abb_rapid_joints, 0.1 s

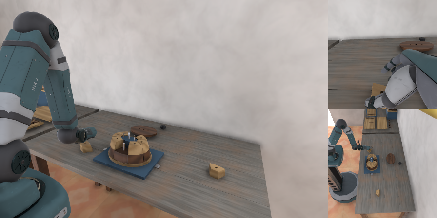R joints -22 32 144 -53 56, 481 212 64, 27 65 -71, 94 -33 5, 43, tips 16 7 125, 16 87 125, 6 43 74. Torso joints 596. Base. Camera -93 -431 514, 88 33 -34, 36 -93 3
MoveAbsJ [-22.3,32.0,143.5,-53.0,56.0], vmax, fine, tool0;
g_MoveTo 43.4;
Set_thumb [15.6,6.6,124.8];
Set_index [15.6,86.8,125.3];
Set_middle [6.3,43.2,73.8];
Set_torso [595.9];
Set_base [0.0,0.0,0.0];

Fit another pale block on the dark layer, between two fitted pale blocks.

MoveAbsJ [-23.2,33.9,143.1,-55.0,56.8], vmax, fine, tool0;
g_MoveTo 43.1;
Set_thumb [15.5,6.7,124.8];
Set_index [15.6,87.0,125.3];
Set_middle [6.3,43.3,73.9];
Set_base [0.1,0.0,0.0];
